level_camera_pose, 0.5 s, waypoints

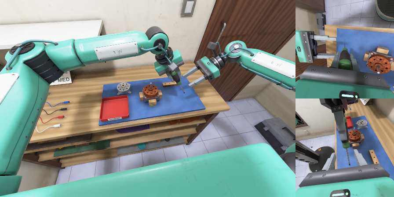R 203 356 417, -78 61 -14, -18 -1 98, 60. L 136 336 412, 51 85 10, -85 52 -5, 29. Base. Head -10 50. Camera 548, 0 77 64, 100 0 0
R551589354422561486482499598060 L534584353551585510415552495029 B500500500 E500500

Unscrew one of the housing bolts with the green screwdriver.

R552587355420558486482499598060 L522576355520598504403519513000
